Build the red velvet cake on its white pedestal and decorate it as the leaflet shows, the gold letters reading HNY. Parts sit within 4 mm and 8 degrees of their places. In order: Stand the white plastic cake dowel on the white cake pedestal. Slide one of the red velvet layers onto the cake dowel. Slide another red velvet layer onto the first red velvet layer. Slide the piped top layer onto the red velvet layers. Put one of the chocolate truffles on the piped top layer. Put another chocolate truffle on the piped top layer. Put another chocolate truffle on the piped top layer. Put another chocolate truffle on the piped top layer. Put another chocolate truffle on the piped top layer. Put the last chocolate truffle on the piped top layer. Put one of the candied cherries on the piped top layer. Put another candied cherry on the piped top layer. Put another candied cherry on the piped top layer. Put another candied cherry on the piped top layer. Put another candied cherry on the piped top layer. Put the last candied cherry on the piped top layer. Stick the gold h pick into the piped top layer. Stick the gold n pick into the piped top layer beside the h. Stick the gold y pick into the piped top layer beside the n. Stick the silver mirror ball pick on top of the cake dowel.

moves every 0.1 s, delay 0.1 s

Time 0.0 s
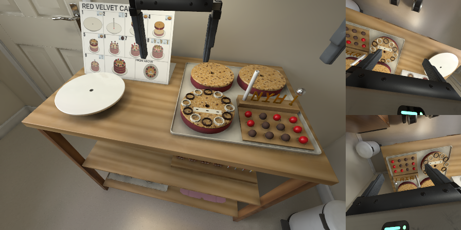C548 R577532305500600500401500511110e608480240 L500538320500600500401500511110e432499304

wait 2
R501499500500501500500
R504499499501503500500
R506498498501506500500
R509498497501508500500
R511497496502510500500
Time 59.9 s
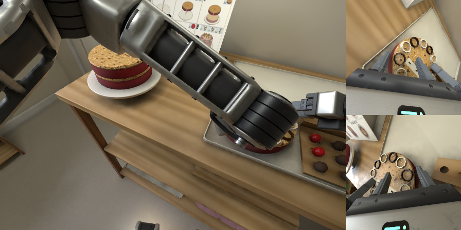C548 R574577321465570563592538509069e630528226 L541577318522570568592462509068e468510306

R492502499 L508501501
R491501499 L509500501e507499497
R491501499 L509500501
R491501499
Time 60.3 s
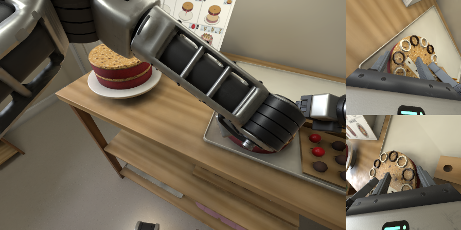C548 R573578321467570563593536509070e630528227 L542578318519570568593465510070e471509305

hold
R493500499 L507498501
R493498499 L506497501
R493495499 L506494501
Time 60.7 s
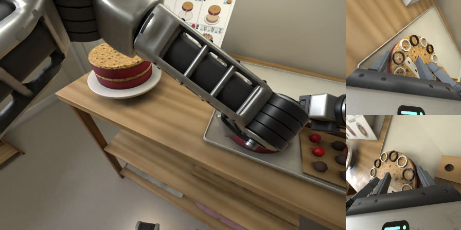C548 R572578321467570563593536508070e630528227 L543578318519571568593465510070e471509305

R494493499 L505491500
R494492499 L505491499
R494494499 L505493500
R494496499 L505495500
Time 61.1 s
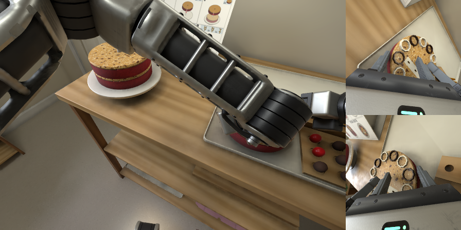C548 R572576321467571563593536508070e630527227 L543576318520571568593464510070e470508304

hold
R494497499
hold
R494497499 L505496500
R494494499 L505493500
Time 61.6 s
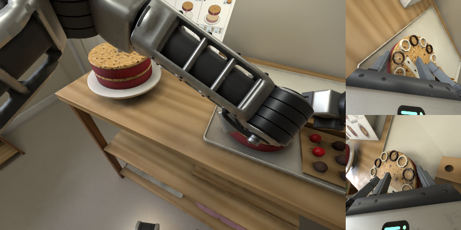C548 R572576321467571563593536508070e630527227 L543576318520571568593464510070e470508304

R494489499 L504489500
R491483500 L503483501
R488479502 L499478503
R481478505500500502500e499493516 L492477506
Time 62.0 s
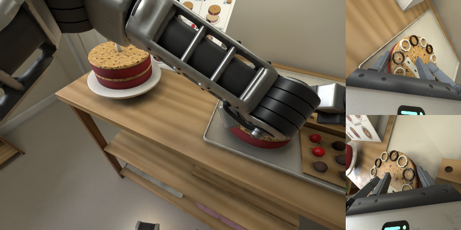C548 R571570322467571563593536508070e630526228 L541570319520571568593464510070e467505304

R473479508e497487524 L485478510500502498500
R468481511500500502500e496483529 L479479513500503498500
R466480513501500502500e493480532 L477480514501503497500
R465480512501500502500 L477479514501503497500
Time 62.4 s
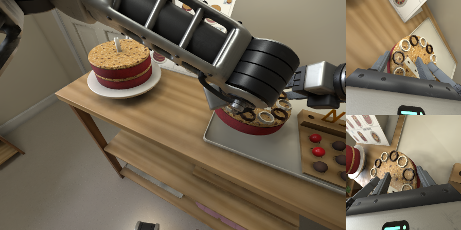C548 R561562327469571563593536506070e628520240 L531562324521571567593464509070e454501306

R465479512501500502500 L476479514
R465480512 L476479514501503498500e463490496
R465480513501500502500 L477479514e463491494
R465479512501500502500 L477479514501503497500e463495493
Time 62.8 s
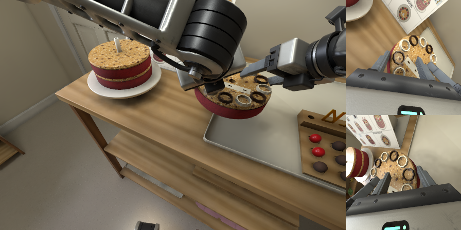C548 R548555332470571564593536504070e622511253 L519555331522571567593465507070e438497304

R465479512500500503500 L476479514
R465479512501500503500 L476478514500503498500
R465479512501500502500 L477479514500503498500
R465479513501500502500 L477479514501503498500
